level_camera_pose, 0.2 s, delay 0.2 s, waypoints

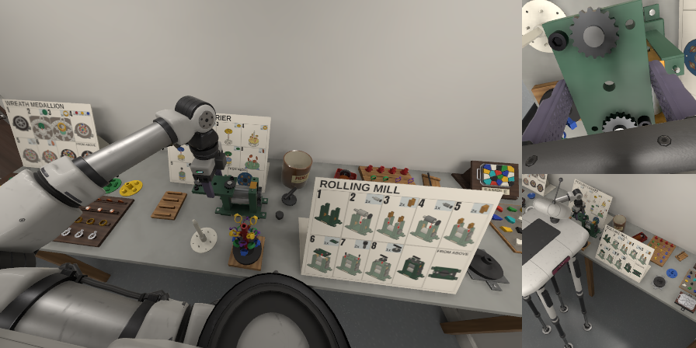R -142 402 351, -1 100 0, 12 0 99, 72. Base. Head 9 46. Camera 1458, 0 72 70, 100 0 0
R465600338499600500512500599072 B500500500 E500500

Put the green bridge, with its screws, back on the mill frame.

R482600347499600500511500599062 E499500
